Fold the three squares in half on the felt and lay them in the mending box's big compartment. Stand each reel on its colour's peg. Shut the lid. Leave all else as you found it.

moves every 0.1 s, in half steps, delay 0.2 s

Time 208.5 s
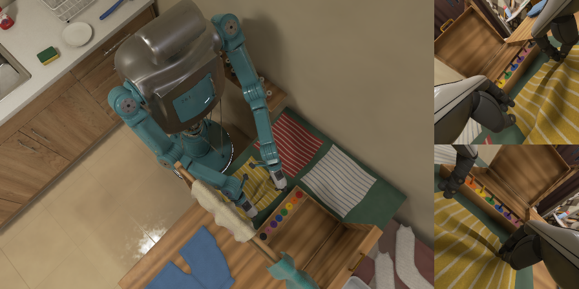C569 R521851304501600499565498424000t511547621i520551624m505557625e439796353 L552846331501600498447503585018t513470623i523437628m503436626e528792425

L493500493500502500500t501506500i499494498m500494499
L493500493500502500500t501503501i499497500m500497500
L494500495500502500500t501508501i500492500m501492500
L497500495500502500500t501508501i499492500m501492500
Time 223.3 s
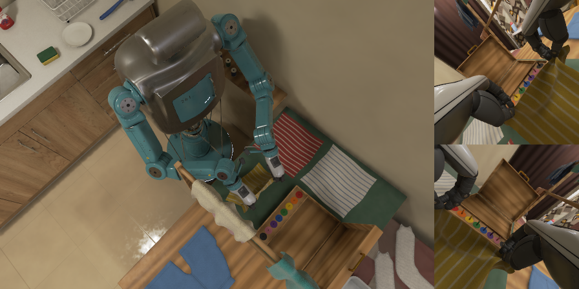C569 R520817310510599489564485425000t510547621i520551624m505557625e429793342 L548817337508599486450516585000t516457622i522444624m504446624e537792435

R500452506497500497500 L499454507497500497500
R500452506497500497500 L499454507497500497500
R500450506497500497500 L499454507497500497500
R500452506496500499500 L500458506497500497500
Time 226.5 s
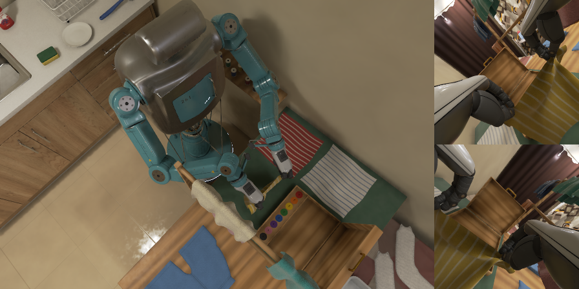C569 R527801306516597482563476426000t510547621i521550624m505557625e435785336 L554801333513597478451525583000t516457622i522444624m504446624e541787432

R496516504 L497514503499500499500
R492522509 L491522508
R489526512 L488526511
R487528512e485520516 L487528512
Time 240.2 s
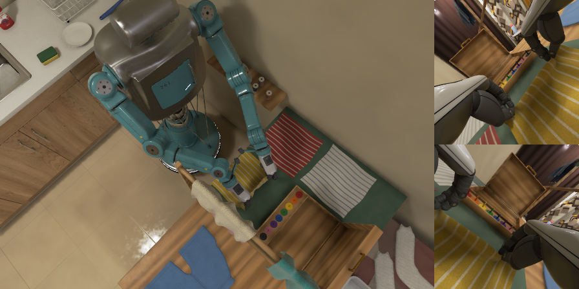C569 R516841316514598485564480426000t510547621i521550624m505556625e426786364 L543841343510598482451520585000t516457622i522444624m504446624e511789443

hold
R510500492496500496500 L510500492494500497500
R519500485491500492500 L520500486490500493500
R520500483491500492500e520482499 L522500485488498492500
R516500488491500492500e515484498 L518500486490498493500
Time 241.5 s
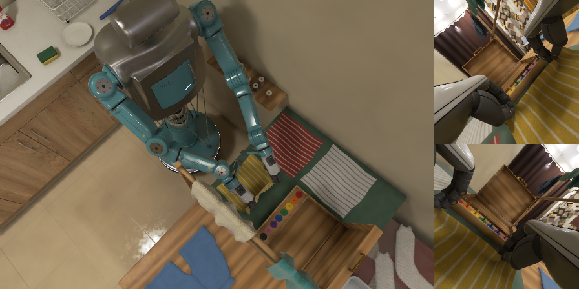C569 R522840311524593472560463429000t510547621i521550624m505556625e429783363 L549840339519593468453537580000t516457622i522444624m504446624e510790442

R488480511506500505500 L488480511507500504500
R486484512506500505500 L486484512506500505500e514500515
R484490515506500505500 L485490514506500505500
R480494517504500504500 L481494518506500503500
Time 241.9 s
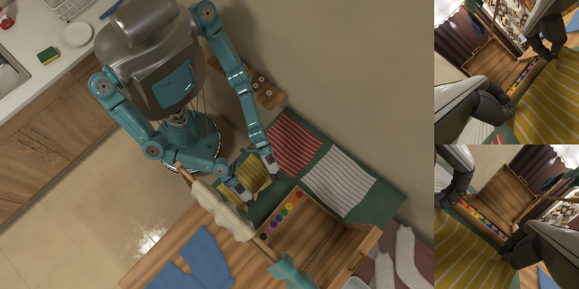C569 R519836314520595476562469428000t510547621i521550624m505556625e425784360 L546836342516595473451531582000t516457622i522444624m504446624e512790445

R477494520506500503500 L476496521506500503500
R474494523504500504500 L474494523506500503500
R476498524504500504500 L474496523506500503500
R476500524504500504500 L476500524504502504500
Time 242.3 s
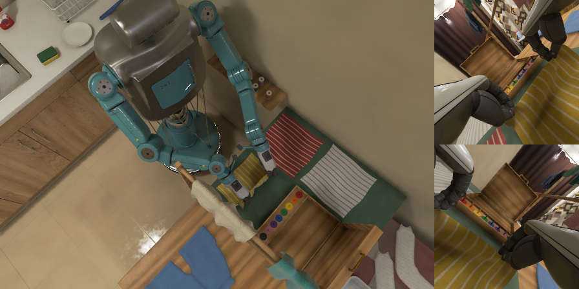C569 R514835319517596480563473427000t510547621i521550624m505556625e419787359 L541835346514596477451527583000t516457622i522444624m504446624e512792449

R476504521504500504500 L477504522504502504500
R477508520503500503500 L477508520503500503500
R480514520503500503500 L477514520504500501500
R480518520503500503500 L480518520504500501500
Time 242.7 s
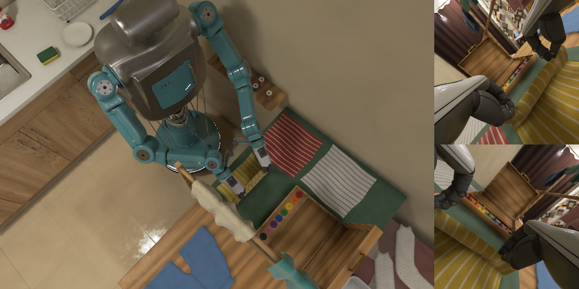C569 R509836323515597482563477426000t510547621i521550624m505556625e413791359 L536836351512597480451523584000t516457622i522444624m504446624e512795454

R481522518503500503500 L481522518503500503500
R482522514503500503500 L484522515503500503500
R486522512 L486522512
R488520511 L488520511
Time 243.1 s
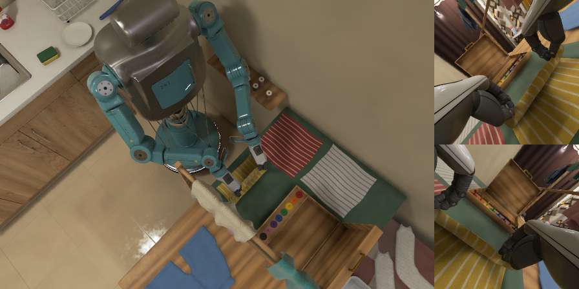C569 R505840327514598484564479426000t510547621i521550624m505556625e410793360 L532841355511598482450521584000t516457622i522444624m504446624e510798457

R489522509 L489520509
R490520508 L491522510
R493522507 L493522507
R495520506 L495520506
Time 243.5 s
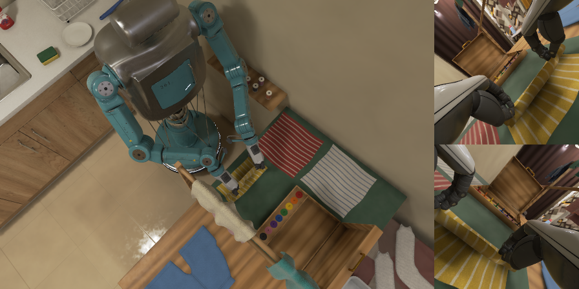C569 R503845329514598484564479426000t510547621i521550624m505556625e408795362 L530845357510598482450520584000t516457622i522444624m504446624e508799459

R497512503 L497514503
hold
R500500500
hold
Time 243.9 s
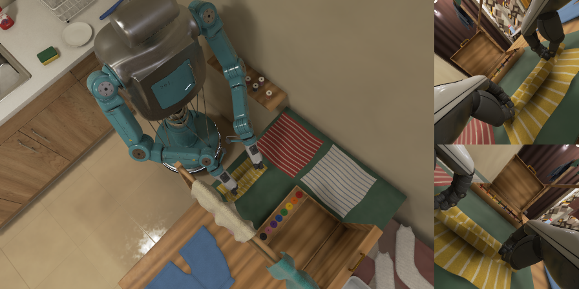C569 R502847330513598484564479426000t510547621i521550624m505556625e407796363 L530847357510598482450520584000t516457622i522444624m504446624e507800459

hold
L500500500
hold
R500500497
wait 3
Rt508523488i499484491m499488494 L499500501t501494498i499506498m500501500
R499498501t506510496i499493497m499494497e498496493 L499498501t500496498i499505498
R497498503t505493502i500506501m499501499 L499498501t500499499i499503499m500499500
Rt506489503i501507501m500501500 L499498501t500505501i500499500m500496501
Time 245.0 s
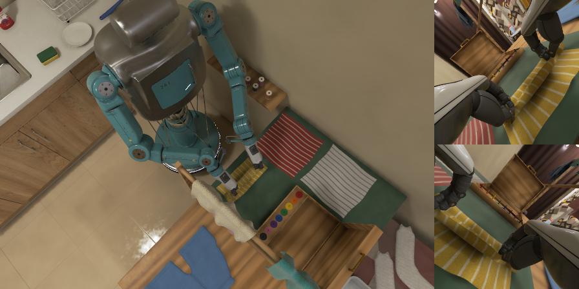C569 R502847330514598484564479426000t510546621i520551624m504557625e407796362 L529847358510598482450520584000t515458622i521444624m504446624e507800460

R497500503t507482504i501514502m501506500 L497500503t500511502i500493501m500491501
R497498503t505489502i501508501m500503500 L497498503t500510502i500494501m500494501
R497498503t501491500i500508500m500506500 Lt500511502i500491501m500492501
R497500503t499499500i500501500m500502500 L499498501t500504501i500497501m500497501
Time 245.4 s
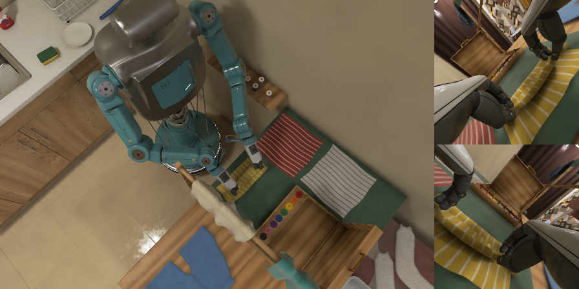C569 R502847330514598484564479426015t516532625i521562626m504561625e407796362 L529847358510598482450520584012t515466624i521439625m504439625e507800460

R497500503t499495500i500505500m500507500 L497500503t500507500i500493500m500493500
Rt499498500i500502500m500503500 L496498502t500501500i500499500m500499500
R499498501t499493500i500507500m500508500 L496498502t500506500i500494500m500494500
R497498503 Lt500505500i500495500m500495500
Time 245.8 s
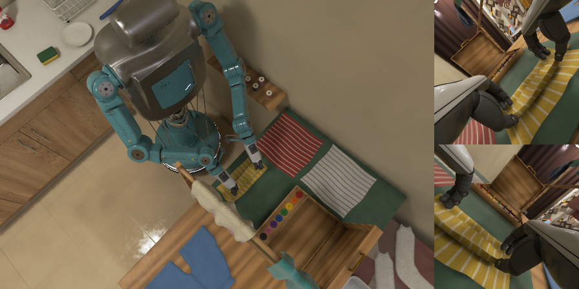C569 R501847331513598484564479426024t515527624i521567625m504567625e406796362 L528846359511598482450520584025t515473624i521433625m504433625e507801461

Lt500505500
Rt500498500
hold
hold
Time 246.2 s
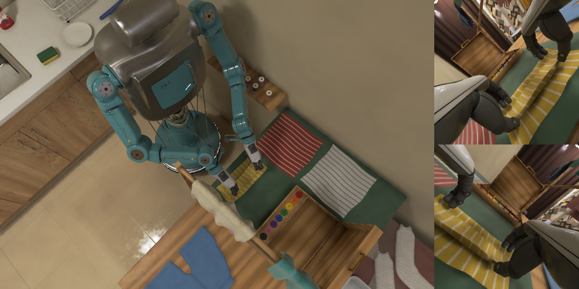C569 R501846331513598484564479426035t515522624i521571625m504572625e406796362 L528846359510598482450520584035t515478624i521428625m504428625e506801461

R501500499509500508500 L503500500510500507500
R500500497519500517500 L503498500521500513500
R500498497524500521500 L504498498526500516500
R500500497524500521500 L504500498528500517500
R500498497524500521500 L505498497528500517500
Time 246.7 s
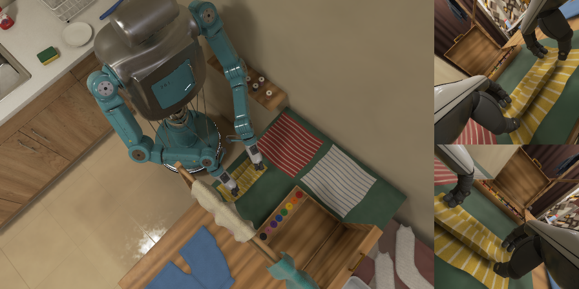C569 R500846331504600496565494424035t515522624i521572625m504572625e410793360 L528847359503600495449506586035t515478624i521428625m504428625e509798456

R501500499524500519500 L503498497526500516500
R501504499516500512500 L501502499518500510500
R501508499507500507500 L500508500509500505500
R499512499 L501514499504500501500
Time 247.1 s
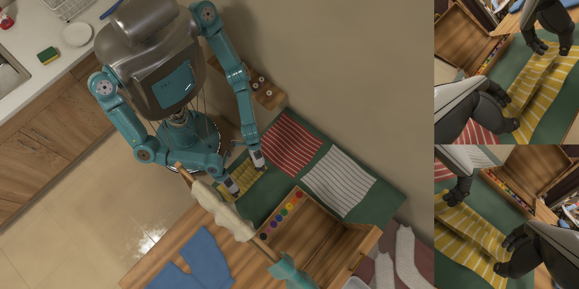C569 R500847331490599512564515425035t515522624i521572625m504572625e417788359 L528847359492599513450485585035t515478624i521428625m504428625e510792446

R500516500503500503500 L501516499503500503500
L500512500
hold
R500502500
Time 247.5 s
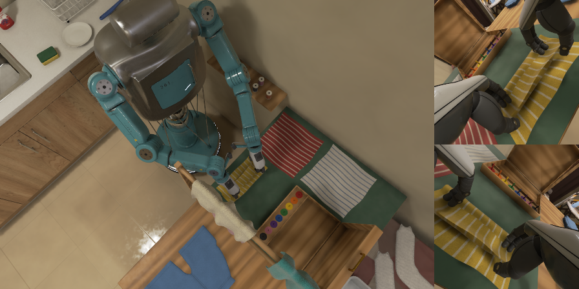C569 R500849331489598514564518425035t515522624i521571625m504572625e419788359 L529849359491598515450482585034t515478624i521429625m504428625e510791444

hold
hold
R496500504 L496502504
R493500507i500501500 L492502509
R489502509 L491504510
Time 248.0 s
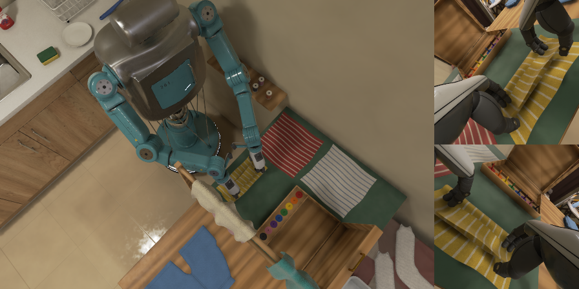C569 R500849331489598513564518425035t515522624i521571625m504572625e418788359 L528849359491599515450483585035t515478624i521428625m504428625e510791445

R489502509 L489504509
R489500509 L488504511
R489500509i499500500 L488504511
R489502509 L489504512e503504511
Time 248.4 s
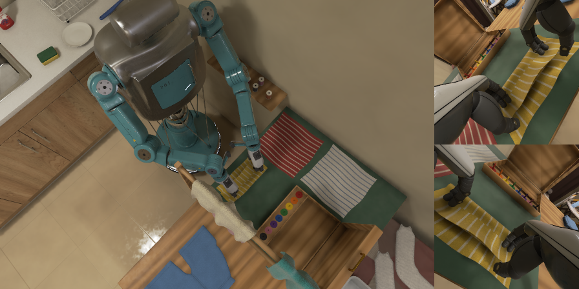C569 R497849333489598513564517425035t515522624i521572625m504572625e416790359 L526849361491599514450483585035t515478624i521428625m504428625e510793447

R492502509 L489504512e503504511
R491500510 L489504512e502506510
R489500509 L488504511i501500500
R490500508 L488504511
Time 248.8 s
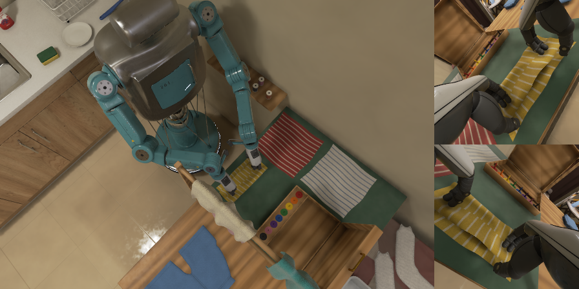C569 R495849335489598513564517425035t515522624i520572625m504572625e413791360 L524849363491599514450483585035t515478624i521428625m504428625e510794450

R490500508i501499500 L491504510
R495502506
Li500501500
L499504501
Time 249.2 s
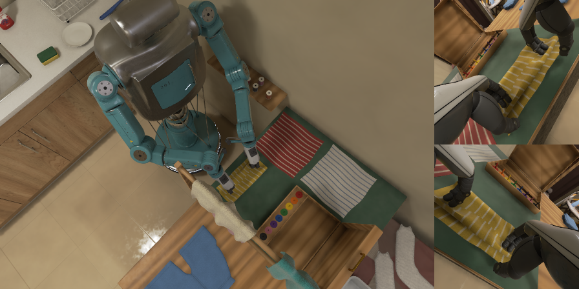C569 R493849337489598513564517425035t515522624i521572625m504572625e411792360 L522849365491599514450483585035t515478624i522427625m504428625e510795452

hold
R499500501 L497504503i499501500
R496500504 L495504506
R493500507 L492504509
R490500508 L489504512i500501500
R489500509 L489504512
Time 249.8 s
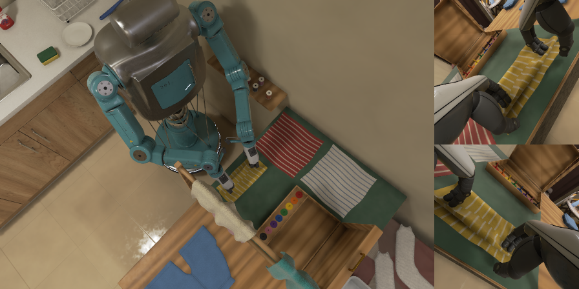C569 R493849338489598513564518425035t515522624i521572625m504572625e410793360 L522849366491599514450483585035t515478624i521428625m504428625e509796453

R489502509 L489504512
R489502509 L488504511i500501500
R490500508 L488504511
R492500509e491500495 L491504510
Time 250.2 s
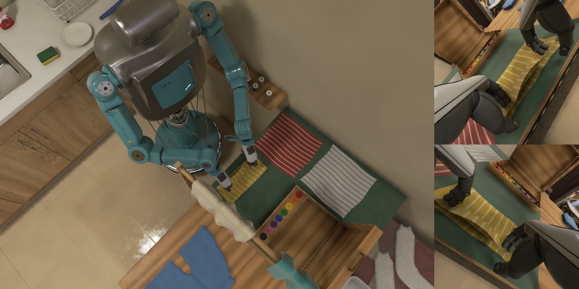C569 R491849340489598513564517425035t515522624i521572625m504572625e407794360 L519849368491599514450483585035t515478624i521428625m504428625e509797455

R492500509 L491504510
R490500508 L491502510
R490500508i499500500 L491502510
R492500509 L491502510i501501500
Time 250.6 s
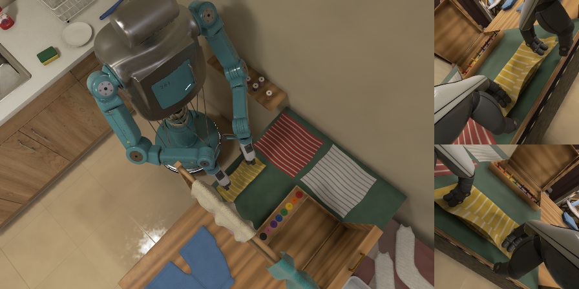C569 R489849341489598513564517425035t515522624i521572625m504572625e405794360 L518849369491599514450483585035t515478624i521428625m504428625e508798457

R492498509 L492502509
R490498508 L490500508
R492498506i501500500 L490498508
R492498506 L490498508
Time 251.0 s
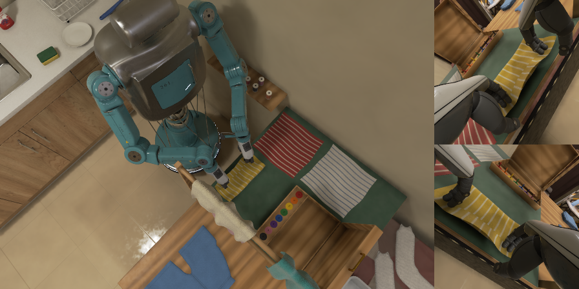C569 R487849344489598513564518425035t515522624i520572625m504572625e403795360 L515849372491598515450483585035t515478624i522429625m504428625e508799459

R493496507 L492496506i499500500
R492494509 L493492507i499499500
R492490509 L492490509
R493488507 L492488506
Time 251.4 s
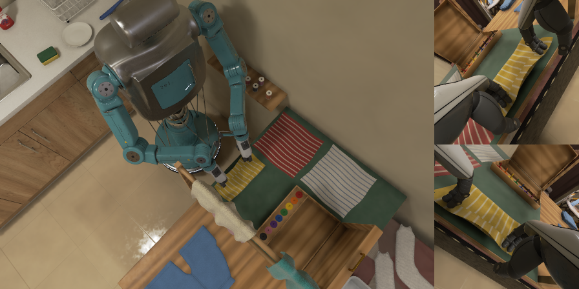C569 R485848345489598513564518425035t515522624i521572625m504572625e401796360 L514848373491598515450483585035t515478624i521429625m504428625e508800460

R495492503 L496492504
hold
R500500500
hold
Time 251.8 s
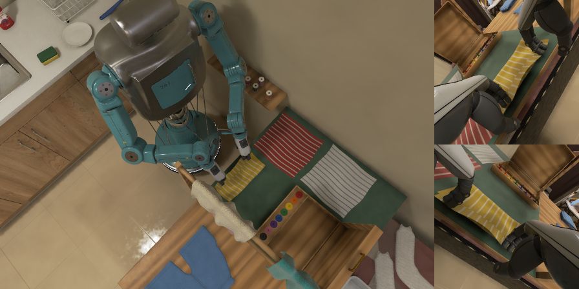C569 R484847346489598513564518425035t515522624i521572625m504572625e400796360 L513847375491598515450483585035t515478624i521428625m504428625e508800461

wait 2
R495490485499502499500t500498500i500502500m500502500 L503490497499496499500t500502500i500498500m500498500
R490482469496506496500t500497500i500503500 L507482495496492496500t500503500i500497500m500497500
R490480464496506496500t500496500i500503500m500503500 L510480492496490496500t500503500i500497500m500497500
R493484466496506496500t500498500 L511484494496490496500
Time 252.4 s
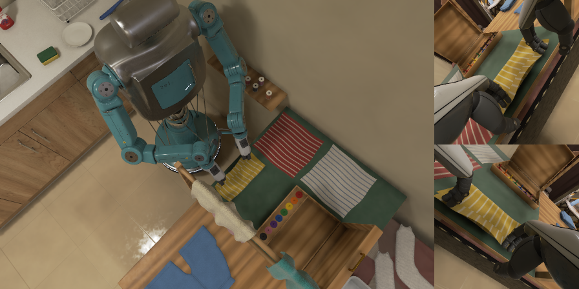C569 R483845344489599513563516424037t515521624i521573625m504573625e399796359 L513845374491599514448484584037t515479624i521427625m504427625e508800461

R500486470496506496500t501497500i500503500m500503500 L514486491494490497500t500503500i500497500m500497500
R506490476496506496500 L514492488496492496500i500498500m500498500
R513496479494504497500t500496500i500504500m500504500 L515496486496496496500t500504500i500496500m500496500
R516500482494502497500t500498500i500502500m500502500 L516498485496498496500t500502500i500498500m500498500
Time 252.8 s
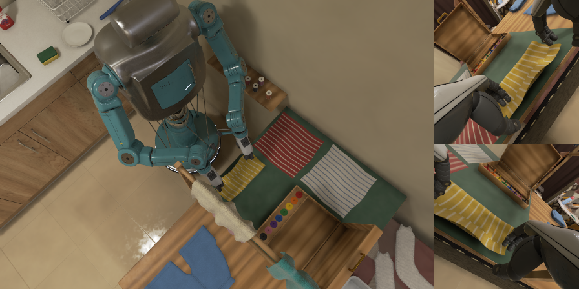C569 R482842337493599510560512421043t515518624i522576625m504576625e398795357 L516842372493599509442488581043t515482624i521424625m504424625e507800460

R520500483496500496500t500496500i500504500m500504500 L518500483496500496500t500504500i500496500m500496500
R522500479496500496500t500498500i500502500m500502500 L520500480496500496500t500502500i500498500m500498500
R523500478496500496500t500495500i500504500m500504500 L524500479494500497500t500505500i500496500m500496500
R526500477496500496500t500498500i500502500m500502500 L527500476494500497500t501502500i500498500m500499500
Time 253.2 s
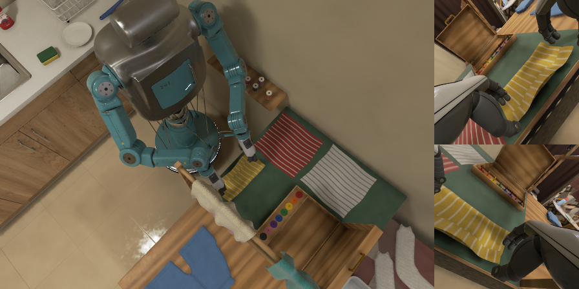C569 R486841333496600506559508420050t515514625i522580625m504580625e401794357 L519842369496600506441492580050t515486624i521420625m504420625e508799458

R527500476494500497500t500495500i500504500m500504500 L527500476496500496500t501505500i500496500m500496500
R526500477494500497500 L527500476496500496500i500497500
R515500486497500497500 L518500483t500503500
R505500494 L505500494499500499500
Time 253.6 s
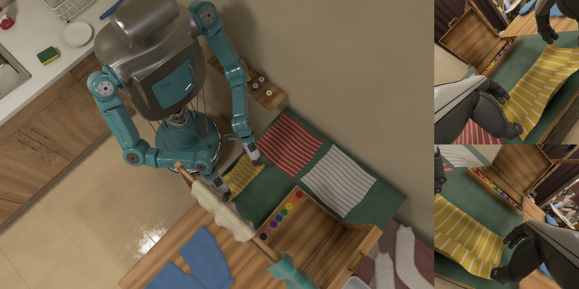C569 R492842327498600503559504420058t515510625i522583625m504584625e406792357 L525842363498600503441497580058t515490625i521417625m504417625e509797454

hold
hold
B502500500
B510502500
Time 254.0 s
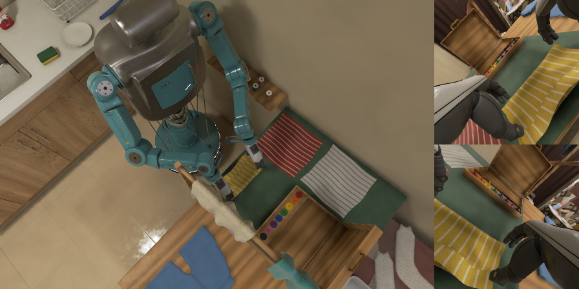C569 R493842326499600502559502420061t515509625i522585625m504585625e407792357 L527842362499600502440498580061t515491625i521415625m504415625e509797454

B522505500
R503502497500500500500 B531507500
B530507500
R500500500 B518505500
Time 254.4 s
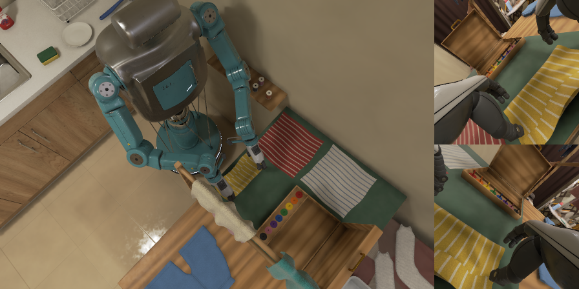C569 R498841322499600502559502420061t515508625i522585625m504585625e413792352 L531841358499600502440498580061t515491625i521415625m504415625e516797449

hold
hold
hold
hold
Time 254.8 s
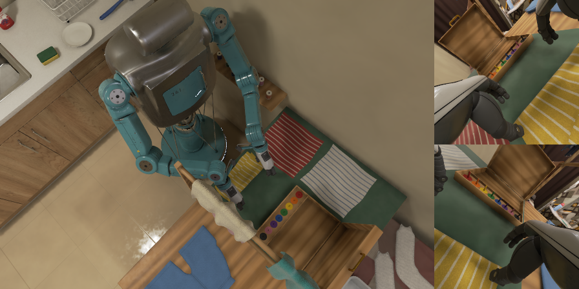C569 R504841318499600502559502420061t515508625i522585625m504585625e417792349 L538842354499600502440498580061t515491625i521415625m504415625e520797446

hold
hold
hold
hold
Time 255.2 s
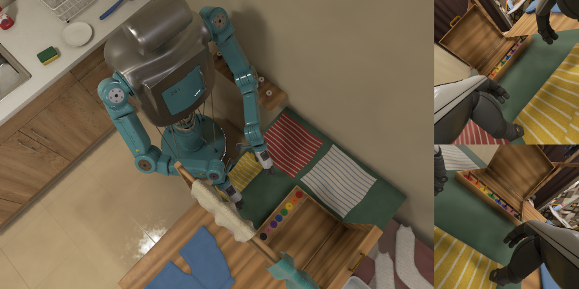C569 R504841319499600502559502420061t515509625i522585625m504585625e417792349 L537842354499600502440498580061t515491625i521415625m504415625e520797446

R500504500 L501504499
R500518497 L497518495500498500500
R500532494 L495532490500496500500
R500536494 L495534490500496500500
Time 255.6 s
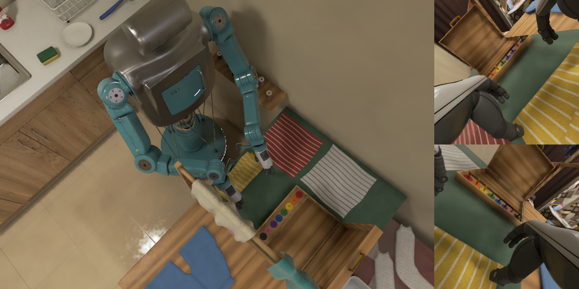C569 R504842319499600502559502420061t515508625i522585625m504585625e417792349 L537842354499600502440498580061t515491625i521415625m504415625e519797446

R500530497 L498528493500496500500
R500520500 L498520496
R500514500 L500514497
R500510500 L500510500
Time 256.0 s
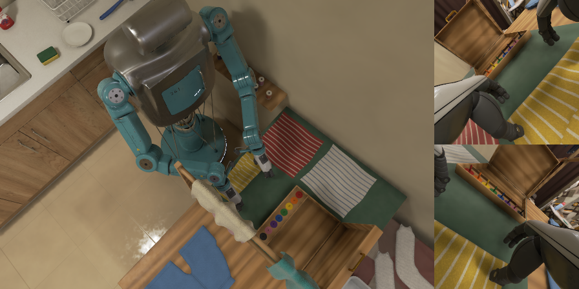C569 R504849318499600502559502420061t515508625i522585625m504585625e418793351 L537849352499600502438497578061t515491625i521415625m504415625e517797444

R500508500 L500506500
hold
Lm500499500
Rt500501500 Lm501500500
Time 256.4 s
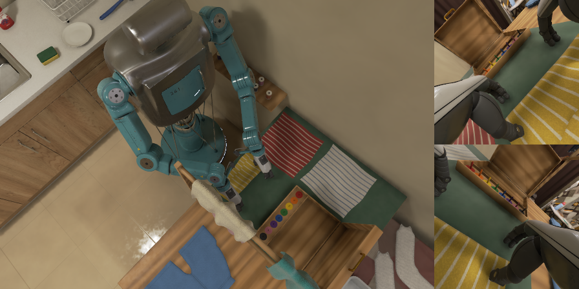C569 R504851318499600501559502420061t515509625i522585625m504585625e418793351 L537850352499600502438498578061t515492625i521415625m504415625e516797443

Rt500505500i499497500m500499500 Lt500495500i500503500m500501500
Rt501510500i499494500m500497500 Lt500489500i500507500m500503500
Rt501519498i499488499m501493499 Lt501480498i500513499m500507499
Rt502524496i500483498m501490499 L501504501t502473495i500519498m500511499
Rt499494500i501502500m500499500 Lt500506500i500498500m500500501
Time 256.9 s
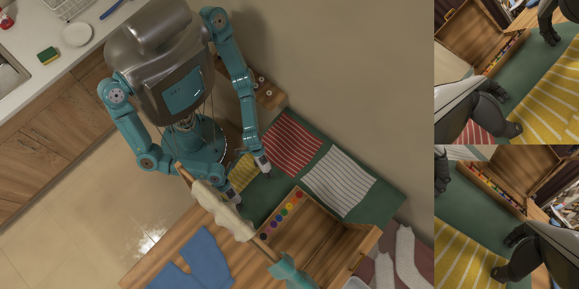C569 R504851318499600501559502420047t516518624i521579625m504582625e418793351 L537850352499600502438498578047t515481624i521421625m504418625e516797443

R501500499i501509501 Li500491501m500497501
Ri500514501m500505501 L500502500i500485501m500494501
Ri500509500 Li500490500m500496500
Ri500506500 Li500492500m500497500
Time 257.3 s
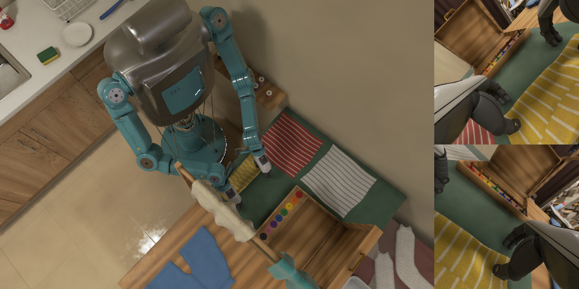C569 R504851318499600502559502420051t515514624i521580625m504581625e418793351 L537850352499600502438498578049t515485624i521421625m504420625e517797443

Lm500497500
Rt501500500i500499500
Rt501502500i500498500m500498500 Lt500499500i500501500m500501500
R501502499i500495500 Lt500496500m500501500
Rt500504500i500495500m500496500 L501504499t500489499i500506500m500503500
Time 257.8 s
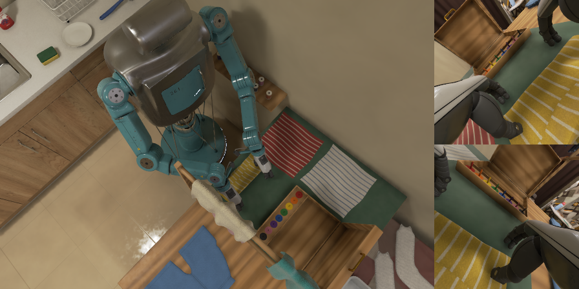C569 R504851317499600502559502420054t515513624i521585625m504580625e418793351 L537850352499600501438498578055t515487624i521416625m504418625e517797443

R501502499t500503500i500495500 L501504499t501479496i500514499m500507499
R503502497t500504500i500495500m500496500 L503504500t501476495i500517498m500509499
R503502497i500495500 L504504498t502476493i500520497m500511498
R503502497t500504500i500495500m500497500 Lt501488497i500512498m500509499
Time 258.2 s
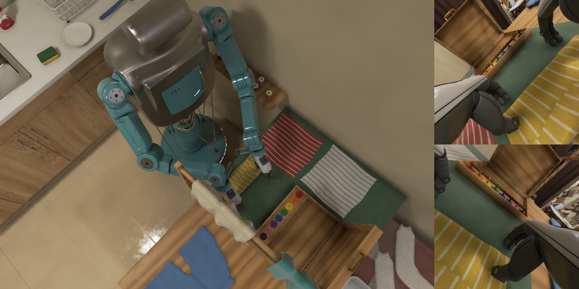C569 R504851317499600501559502420048t515516624i521580625m504577625e419793351 L537851352499600502438498578028t516468621i521427624m504424624e517797443

R503502497i500495500 L503500497t499519505i500493503m500499502
R504502498t500504500i500495500m500496500 L504498496t498521506i500491503m500498502
R504502498i500495500 L504500496i500492502m500497502
R504502496t500504500i500495500m500496500 L505504497t499504501i500497501m500502500
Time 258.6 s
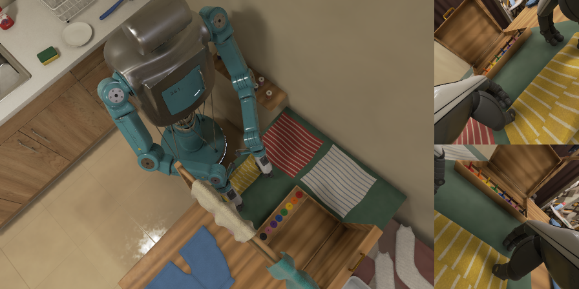C569 R505851316499600502559502420039t515520624i521575625m505572625e420792351 L538850351499600502438498578030t515474624i521431625m504428625e517796442

R505502494t500504500i500495500 L505504497
R505502494t500506499i500496499 L507504495t500497500i500501500m500502500
R505502494t501518496i500489498m500494499 L507504495t500496500m500501500
R505502494t501521494i500487497m500493498 L507504495t501490498i500504499m500502499
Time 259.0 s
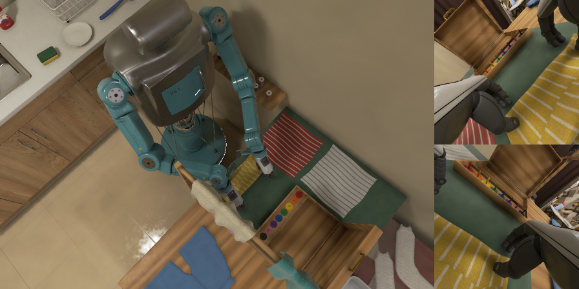C569 R506851315499600502559502420029t515525624i521569625m505569625e421792351 L539851350499600502438498579028t515475624i521433625m504431625e517796441

R507500495t502526491i499483495m500490497 L507502495t502481495i500509497m500505498
R507498495t502520492i499486495m500491497 L507502495t503473490i500515495m500509497
Rt499486505i500508503m500503502 Lt502480492
R501500499t499488506i501505503m500504503 L501500499t500491497i500506499m500504499
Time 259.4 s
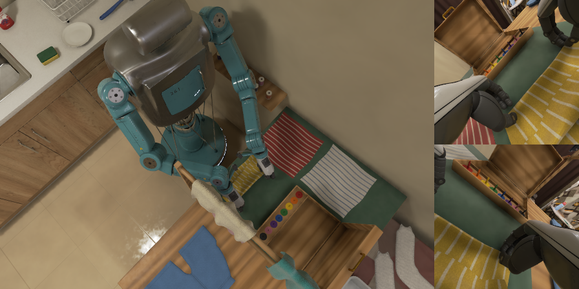C569 R507851314499600502559502420000t516548617i520556622m505558622e423791351 L540851349499600502438497578000t517454618i521444621m504438623e517795440

Rt499482506i501508503m500506503 Lt498518507i500491504m500496503
hold
Rt500493501
Rt500495501i500502500 Lt500507501i500494501
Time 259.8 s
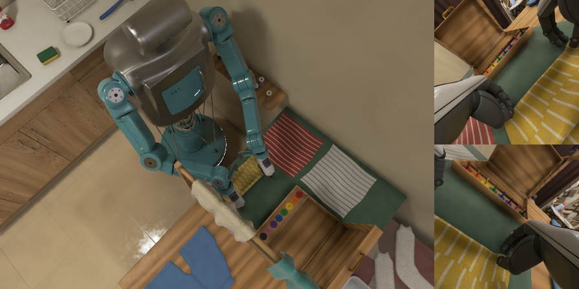C569 R507851314499600502559502420018t515531624i521564625m505564625e423791351 L540851349499600502438498579012t515465623i521439624m504436625e517795440

R500502500501500501500 Lt500504500m500499500
R499502501 Lt500504500i500496501
hold
Li500496501
